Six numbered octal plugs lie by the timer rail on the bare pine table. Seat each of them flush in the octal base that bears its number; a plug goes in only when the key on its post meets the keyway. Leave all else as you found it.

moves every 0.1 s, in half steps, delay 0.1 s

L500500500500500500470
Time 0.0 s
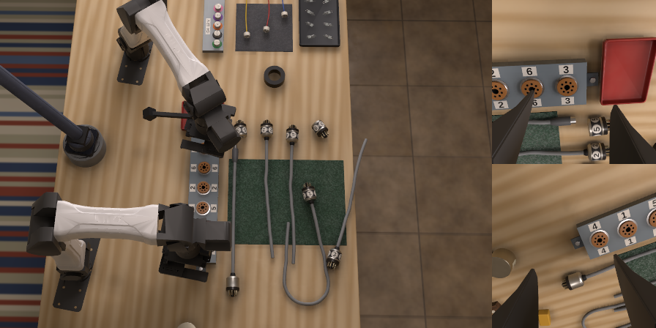C569 R458860332496600501518500598075 L464870406499600500518500598075

L508502507498512501500
L520508519496532500500
L537514532491556501500
L552520542487574498500
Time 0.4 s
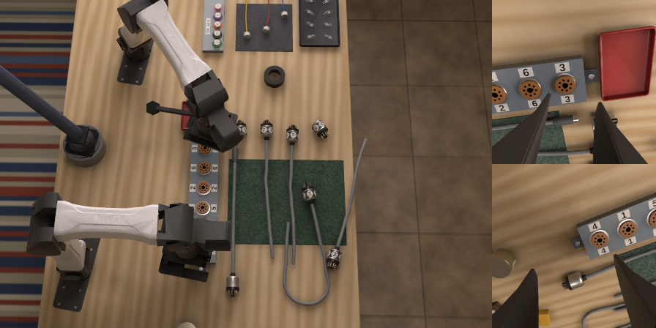C569 R458860332496600501518500598075 L468872409499600498538502593045

L564520546485584495500
L568520546486586492500
L572520544487588489500
L574522540486588487500
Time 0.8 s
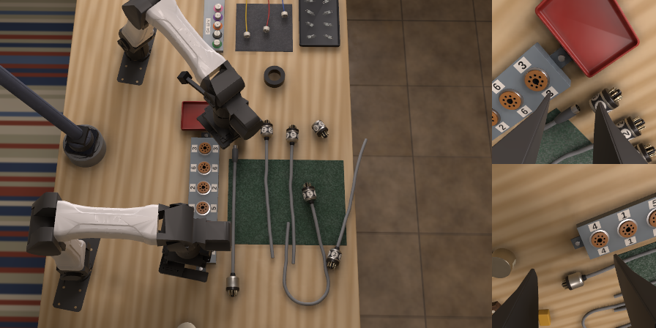C569 R458860332496600501518500598075 L481876418499599490583506556045

L567518535488578486500
L554512526490560487500
L535504517492538491500
hold
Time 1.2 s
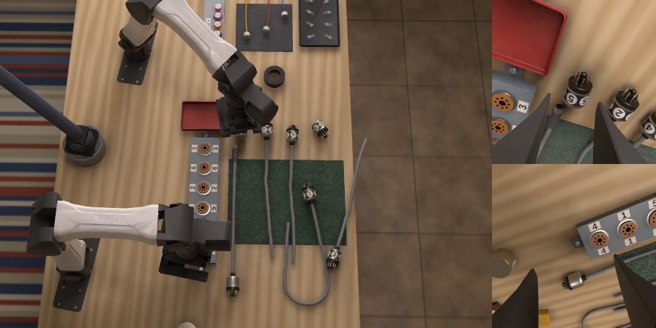C569 R458860332496600501518500598075 L492880423501599483599502516045

hold
hold
L501510497485498506500
L503522494471496514500
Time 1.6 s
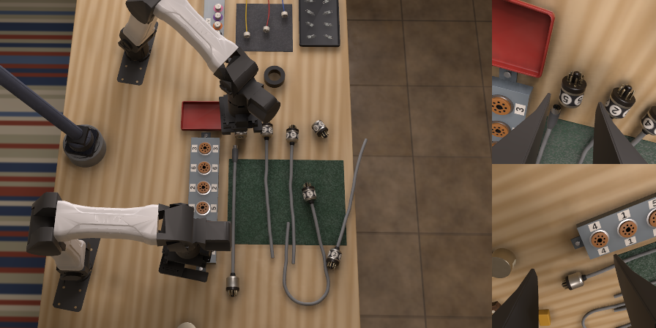C569 R458860332496600501518500598075 L492880423500598480599503514045

L504532491455494519500
L507530484445492520500
L506522487439492519500
L509512488439492514500
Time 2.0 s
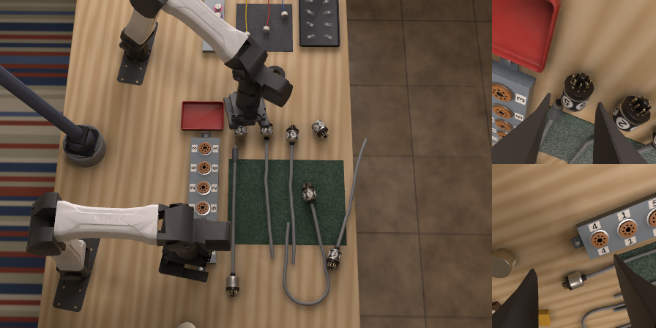C569 R458860332496600501518500598075 L493886421489585448596522515045

L506512490446494510500
L501518490458496508500
L495524487476498502500
L493528488491498501500
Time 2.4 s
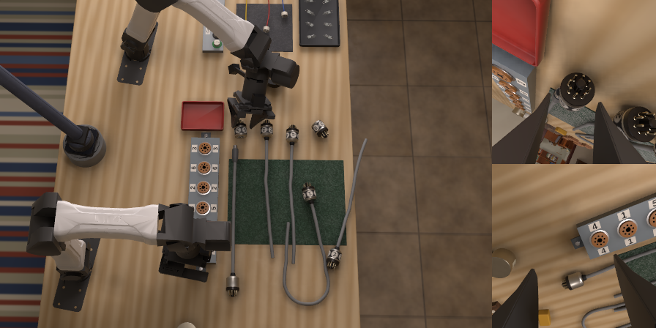C569 R458860332496600501518500598075 L493889419486566426595531510045

L495522496
hold
hold
L497506499
L497506499501500502460
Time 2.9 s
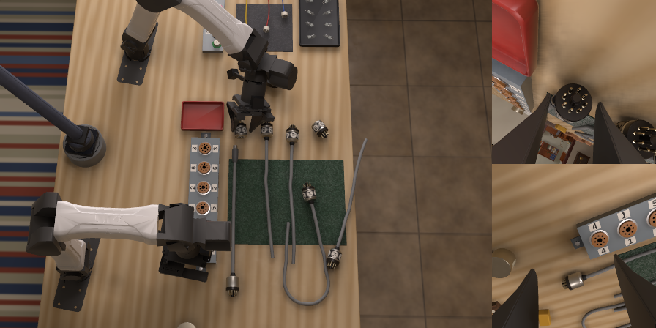C569 R458860332496600501518500598075 L493892418487565425594531511045

L497506499501500502460
L497506499501500502462
L497506499
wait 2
R520494523511506491470 L499470498
R541486548523514480500 L501432495497500499500
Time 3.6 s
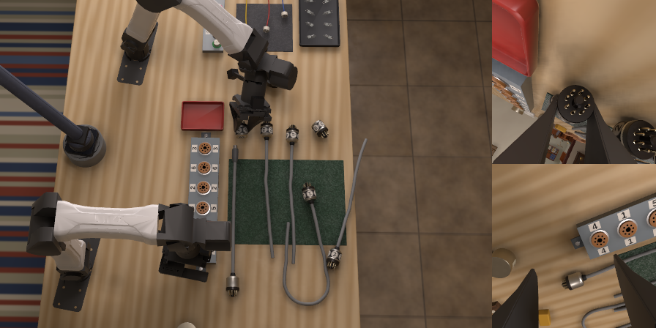C569 R458860333496600501518500598075 L493891418487565426594531511031

R564472571536518470500 L510398478490498494500
R578458587545520467500 L516382456482496489500
R580440595552518465500 L519380429470494485500
R571426595553514467500 L515386410461494481500
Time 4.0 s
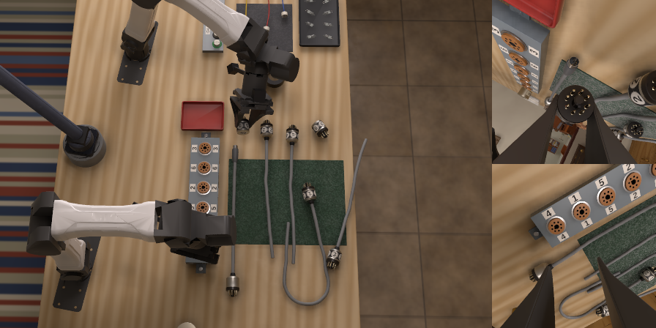C569 R471854347517595526528470591045 L495873413490560421595529511031

R561416594555510471500 L504384403454498480500
R549408589554504473500 L489380409453504483500
R540406585551500477500 L471376422454510488500
R532414579546496480500 L457378434456512488500
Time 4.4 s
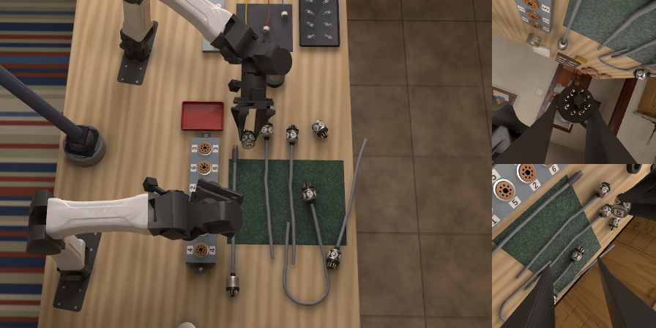C569 R482839365534575556524435572045 L496851395497535406598520504031

R527452567530496487500 L451396452464514491500
R525490555514498492500 L455418466473514493500
R517508534 L471452482484510496500
R508510514 L485478495
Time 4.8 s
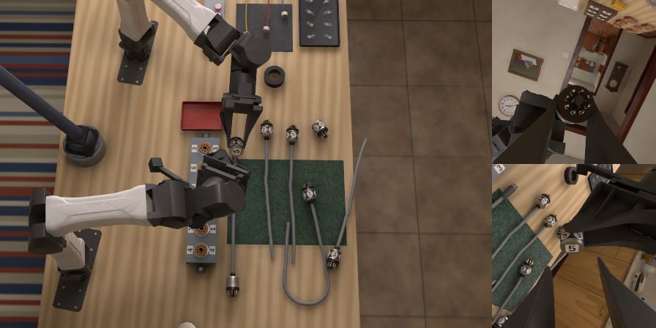C569 R488831377539562569517422560045 L488833386491514401599515493031

L493492500497502499500
hold
hold
R507514508502504503500
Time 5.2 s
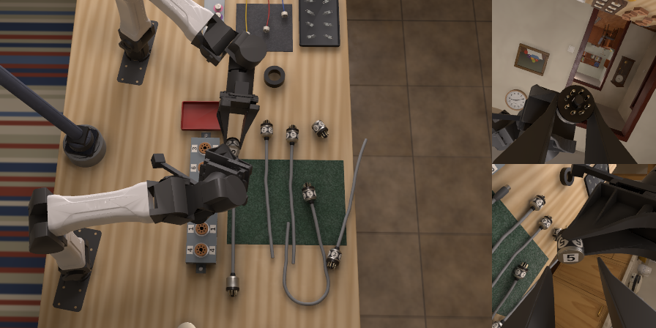C569 R488831377539561569517422560045 L488832386490513401599515492031

R512520514502506503500
R519530521502506503500
R523532528
R521532529501504502500
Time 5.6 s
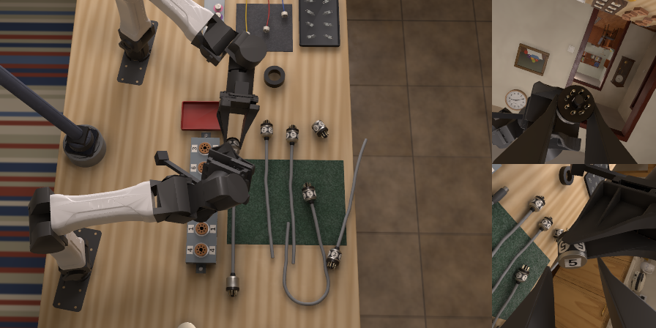C569 R491835380540561569520421558045 L488832386490513401599515492031

R518530524
R512520514
R506512506
hold
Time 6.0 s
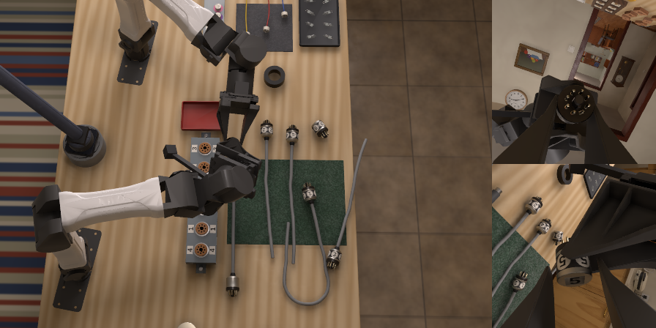C569 R493839384541560569521421558045 L488832386490513401599515492031

R503506501498500501460
R503506501498500501460
R503506501498500501469
hold
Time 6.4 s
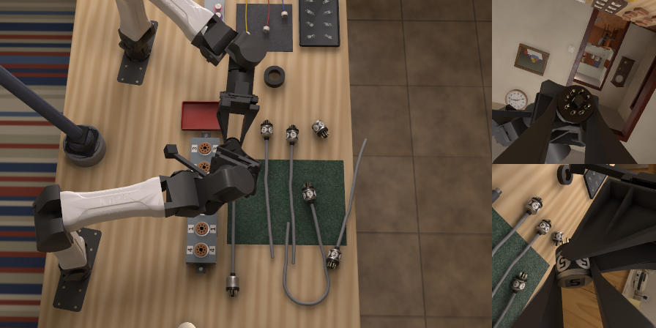C569 R493839384540560569521421558030 L488832386490513401599515492031

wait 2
L495492499497502499515
hold
L496492500
L496494500499500498500
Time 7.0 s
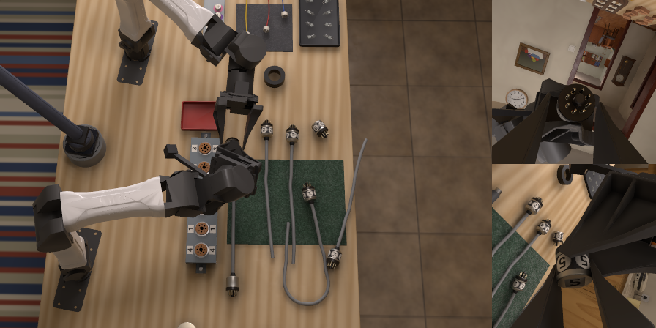C569 R493839384540560569521421558030 L488832386490512401599515492046

R503504501 L495500515
R500498500500500500500 L501512546500500500500
R500496500 L511522563505496501500
L532528567509490504500
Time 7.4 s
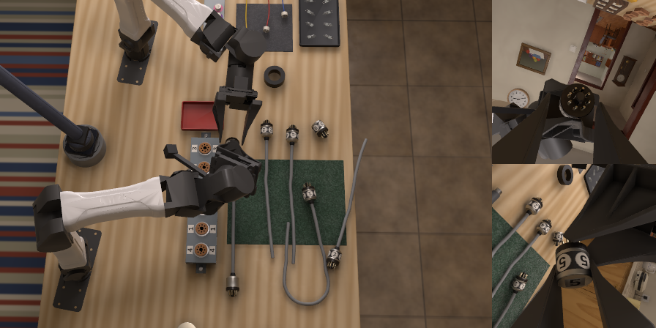C569 R493839384541560569521421557030 L489834393491514401599515493046

R497512502493504504500 L560536548516480504500
R491538501482512513500 L590546520527468507500
R481568495467522523500 L611556500537460508500
R465596488454530531500 L618568501544458509500
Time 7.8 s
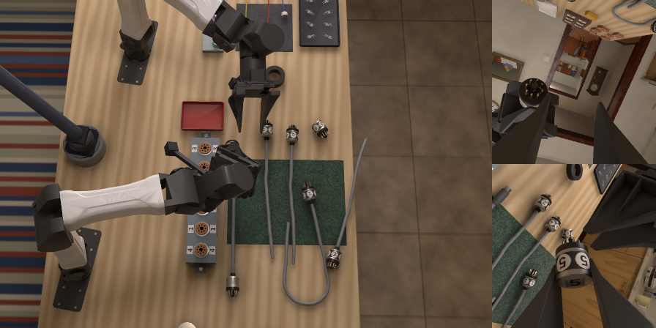C569 R492845384540571558531430564030 L504843398508530405597519514046

R454608476440534532500 L614582513553458508508
R446604462435532528500 L602590524558460508500
R443588450431528521500 L588596537565464509500
R442574439428524516500 L576596548569468507500
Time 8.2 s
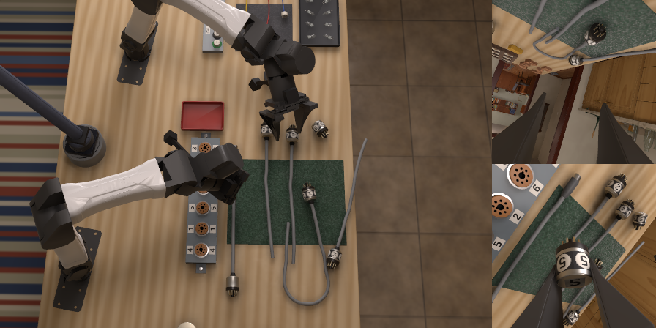C569 R482864377533593514556468576030 L525859402531563429588511547054

R447562436431520508500 L561590557569474507500
R451554436435514503500 L548578563566480506500
R464554449449508500500 L533566562561486506500
R479558471469504499500 L523552556554490506500
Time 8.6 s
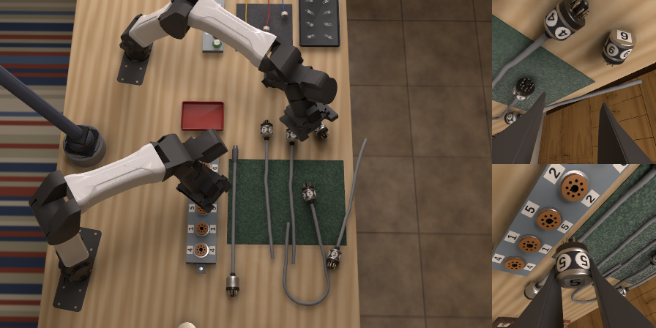C569 R474875365531591471564503577030 L536874413537587468579489560054

R489550488 L513538546544494504500
R496530498 L507528533533496504500
R500510500 L502518520521498504500
hold
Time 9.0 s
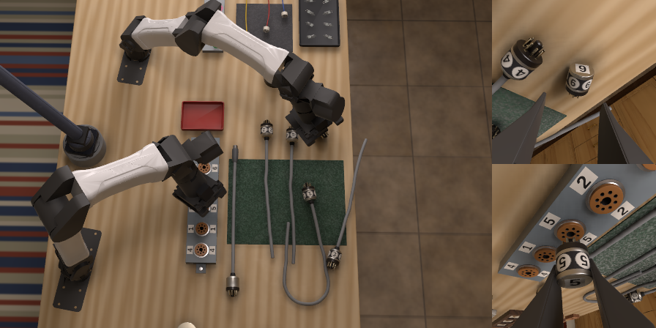C569 R472881364530589466565507576030 L538880420536593490577476559054

L497506502
hold
hold
R502510496497500499500
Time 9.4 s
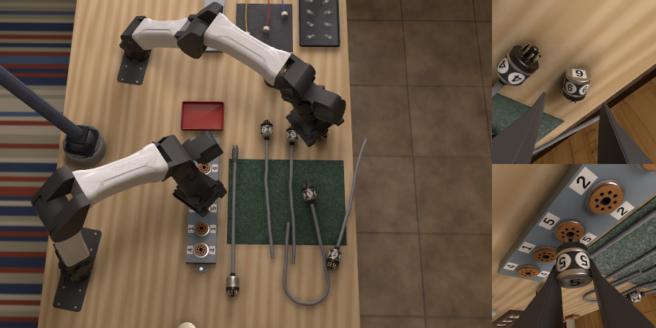C569 R472881364530589466565507576030 L538880421536593491577476559054

R504516495 L497504499503502501500
R503514498497500499500
hold
hold
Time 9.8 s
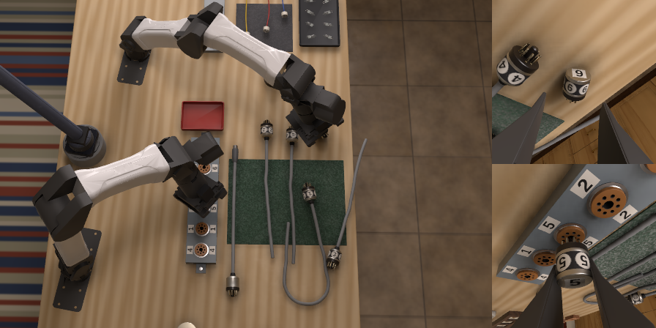C569 R473883363530589465565507576030 L538880421536593491577476559054

hold
R502508496
R502514496
R499520498499502503500
R497520499
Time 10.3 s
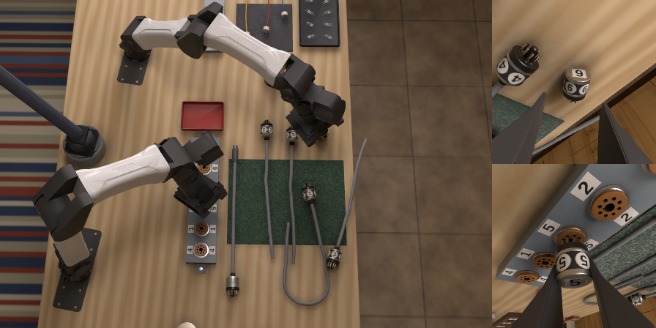C569 R473885363530589465565507575030 L538880421536593491577476559054

R495518499498500504500
hold
hold
R486548499502502511500
R476584502502504520500
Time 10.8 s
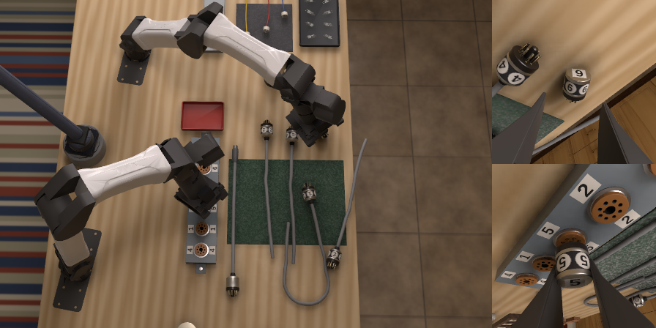C569 R473886363530589465565507575030 L538880421536593491577476559054

R461612504504504528500
R449636504506506534500
R446640503504506535500
hold
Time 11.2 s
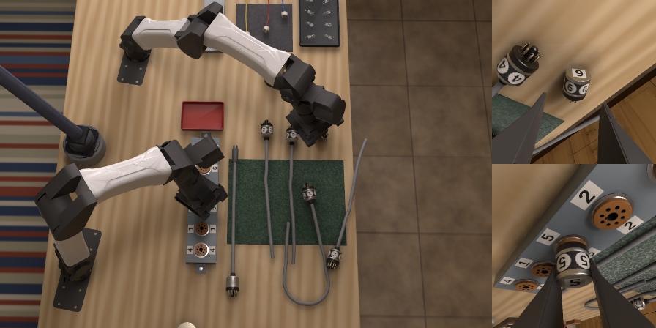C569 R472889363528589465566508575030 L538880421536593491577476559054

R500500500500500500500 L500500500500500500500
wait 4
R495508499
R500494500498500501500
R503484501498498497500
R506482499
hold
hold
R502490499499500498500
R499498498500500500514
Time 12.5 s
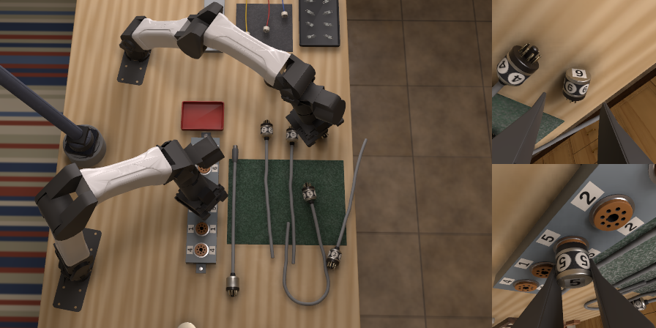C569 R473887363530589466565507575030 L538880421536593491577476559054

hold
R498498501
hold
hold
R497490499 L503504498493500500500
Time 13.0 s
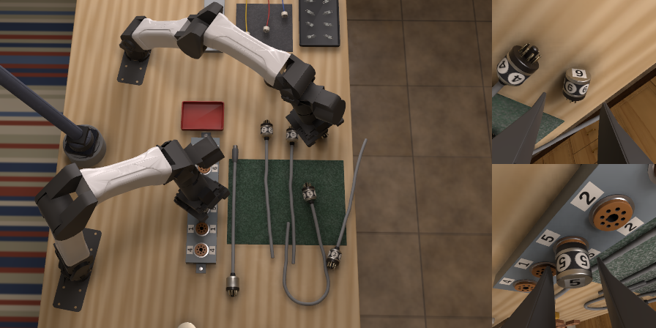C569 R473887364530589466565507576044 L538880421536593491577476559054

R495480503 L508510498487502501500
R492470507 L510516497477504500500
R493462511 L515516498467504498500
R491456512 L518512503459504496500
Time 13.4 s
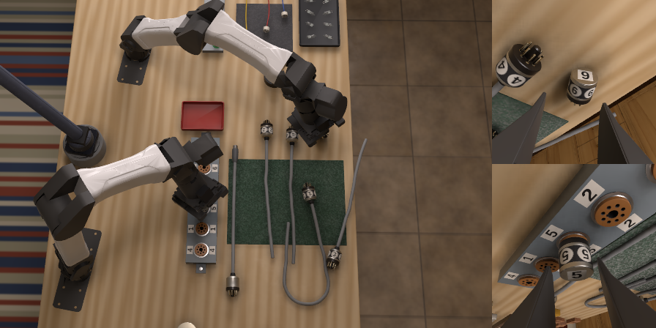C569 R471883364530589465565508576044 L540884420534591478578485560054

R491456512 L521510504452506493500
R490456510 L516512504453510490500
R490456510499500498500 L512518500457510490500
R491460508 L506526494473508493500
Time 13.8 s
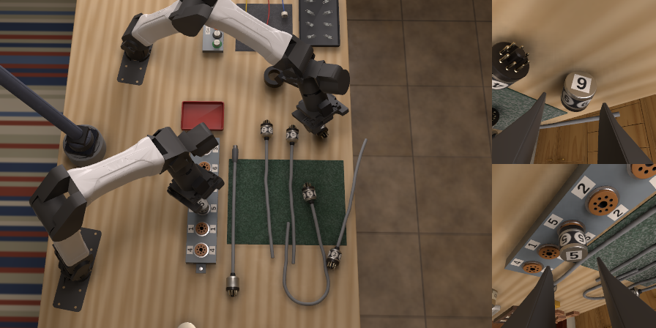C569 R469876367530589466565508576044 L543888421536579450581500559054

R492468507501500497500 L504530491486504496500
R497480502 L506518494
hold
hold
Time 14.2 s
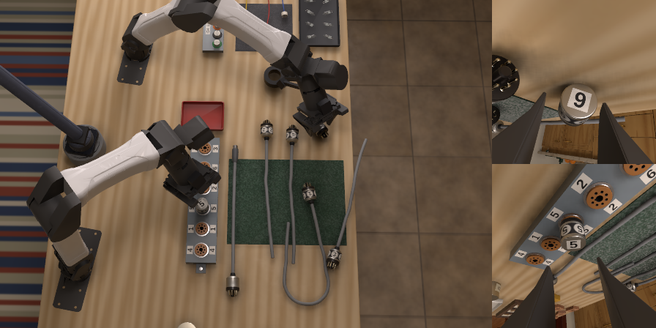C569 R468872367530589466565507576044 L544891419537575444582502557054

hold
L498508501501500502460
L498508501501500502460
L500510504499498503460
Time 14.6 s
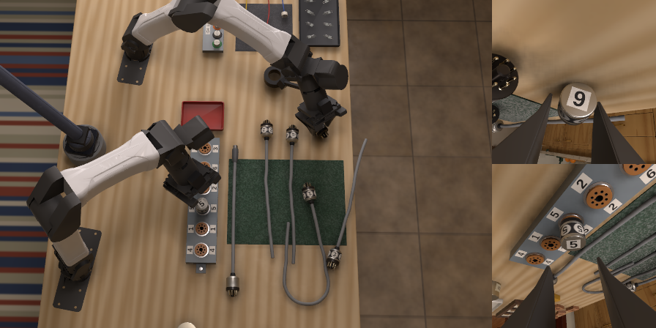C569 R468872367530589466565507576044 L544891420537575445582501557031

L498510501499500503490
L497510499501500502490
L498508501501500502490
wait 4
R499500503514502508500 L499472503
R497506506531504517500 L500436500498500501500
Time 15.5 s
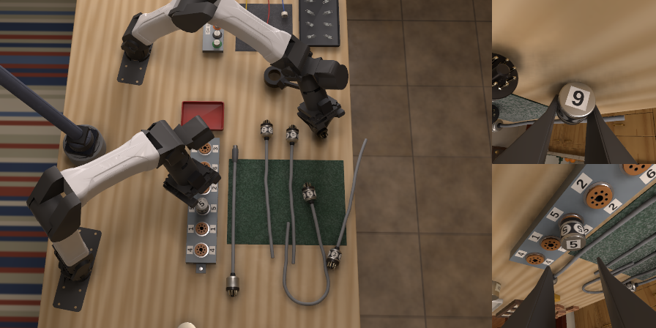C569 R468873367528590468565507576044 L544890420537575445582502557030

R501502513551504524500 L488408484496504500500
R506496515562504524500 L473398465489510502500
R513484515569502520500 L449410439481516504500
R518470515574498513500 L425432414474522508500
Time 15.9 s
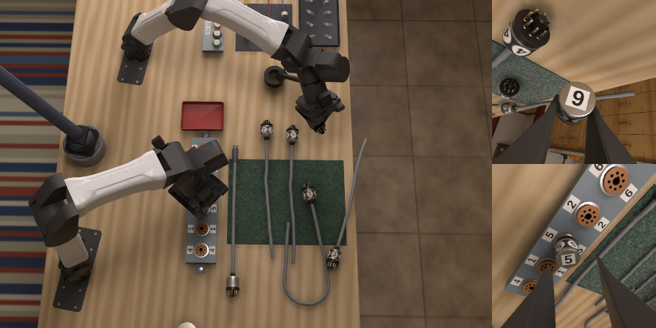C569 R469873370511599505568489573044 L539875414531573439585508552030

R525454511575496503500 L405450404472528512500
R532440503577496493500 L394458409472530516500
R533430490573496483500 L390458418473530518500
R533422481572496477500 L387456424474530519500
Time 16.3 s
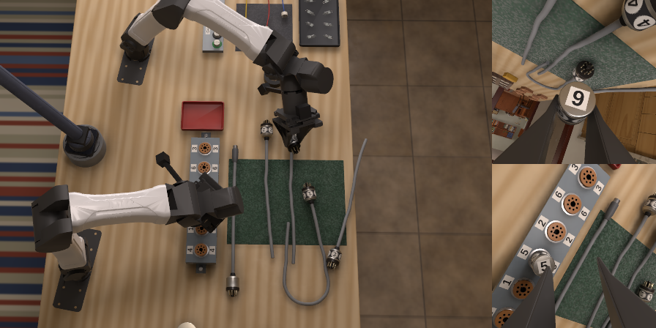C569 R474862371512584553565453559044 L519867397510562423591525532030

R532424479565496472500 L381454430474530519500
R528436484555498471500 L378452437474530519500
R523470503535500480500 L374452446475532521500
R516502521 L374452455478534522500
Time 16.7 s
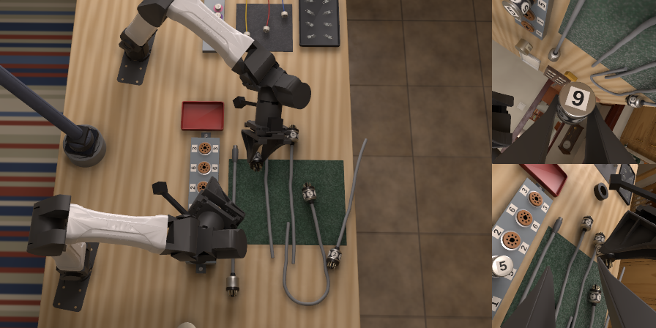C569 R480851369523556579555425538044 L495859384484549414590542508030

R509512520504500495500 L391458468481528520500
L417464481485522513500
L451476491491512508500
L480486498497506502500
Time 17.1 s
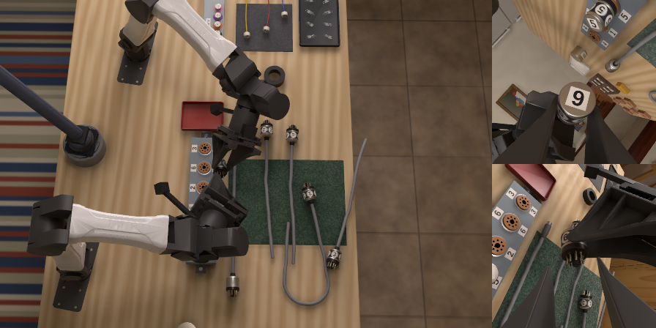C569 R481852371524555580553423536044 L479853380467538414585552490030

hold
hold
R502506511501500502500
R503514521500502504500
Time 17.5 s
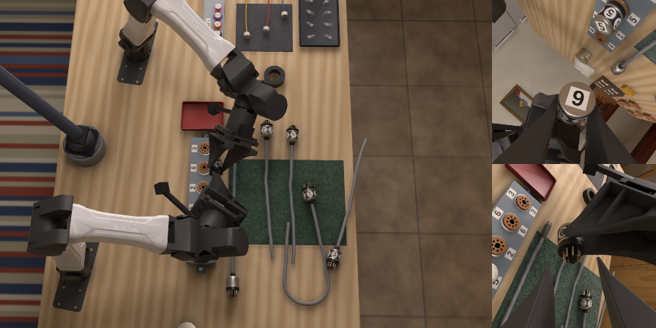C569 R481853372524554580553423536044 L478853380466538414585552490030

R507526533
R510534538498502504500
R512534537
R510530529
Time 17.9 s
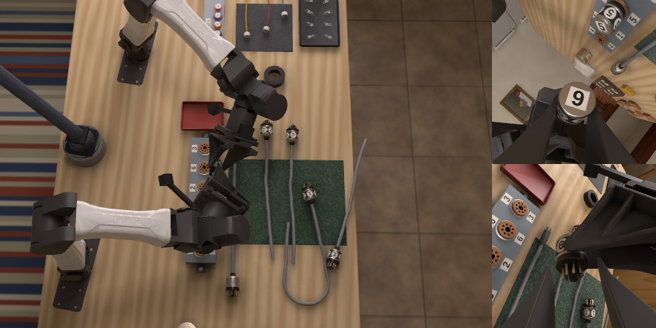C569 R483857379524555580555425536044 L478853380466538414585552490030

R507520517
R502512508499500503500
L496492498
R500506500498500501460
